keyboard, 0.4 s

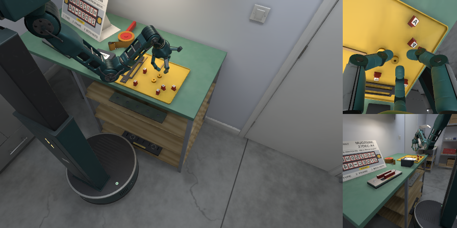R -4 820 856, 9 99 -10, -54 -4 -84, 29, tips 0 -23 152, 20 12 153, -20 11 153. Base. Camera 1836, 4 82 56, 100 -5 0

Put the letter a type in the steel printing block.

> d57 f32 s36 i2 e6 l1
